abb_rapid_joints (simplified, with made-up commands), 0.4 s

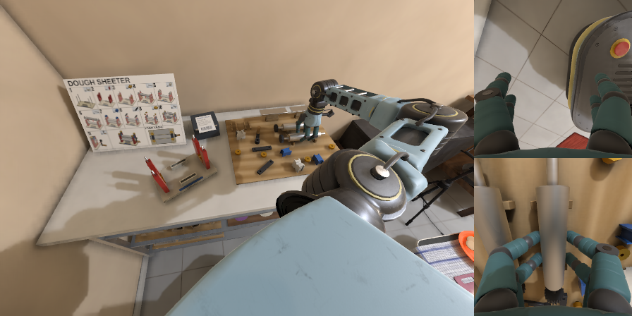R joints 98 107 -111 82 -90 77 11, 275 -656 842, 0 1 -100, -81 58 0, 29, tips 19 -22 130, 19 23 131, -19 24 131, -19 -22 131. L joints -13 22 -46 42 -162 18 -58, 92 290 374, 0 0 -100, 0 -100 0, 112, tips 19 66 131, 19 -66 131, -19 -66 131, -19 66 131. Torso joints 663. Base. Head -44 52. Camera 105 -56 1356, 44 -43 -78, -70 -72 0
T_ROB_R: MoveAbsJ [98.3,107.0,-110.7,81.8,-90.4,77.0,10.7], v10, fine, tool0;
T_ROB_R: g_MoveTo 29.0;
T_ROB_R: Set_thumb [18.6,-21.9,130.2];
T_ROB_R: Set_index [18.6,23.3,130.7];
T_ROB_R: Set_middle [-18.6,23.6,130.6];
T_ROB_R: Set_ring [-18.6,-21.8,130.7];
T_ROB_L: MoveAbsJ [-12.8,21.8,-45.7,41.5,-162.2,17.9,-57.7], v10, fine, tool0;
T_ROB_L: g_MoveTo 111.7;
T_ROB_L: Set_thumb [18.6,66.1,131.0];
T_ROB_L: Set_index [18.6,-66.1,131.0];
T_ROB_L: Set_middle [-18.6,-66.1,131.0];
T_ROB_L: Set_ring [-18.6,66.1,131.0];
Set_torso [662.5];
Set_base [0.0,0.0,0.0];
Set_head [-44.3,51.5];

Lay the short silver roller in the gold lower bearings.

T_ROB_R: MoveAbsJ [100.7,109.0,-96.1,92.7,-93.1,94.1,16.0], v300, fine, tool0;
T_ROB_R: g_MoveTo 14.3;
T_ROB_R: Set_thumb [18.6,2.0,120.0];
T_ROB_R: Set_index [18.6,-11.7,113.0];
T_ROB_R: Set_middle [-18.6,-10.4,113.8];
T_ROB_R: Set_ring [-18.6,12.5,113.1];
T_ROB_L: MoveAbsJ [-12.7,21.7,-45.8,41.2,-162.0,17.7,-57.8], v10, fine, tool0;
Set_base [-0.1,0.1,0.0];
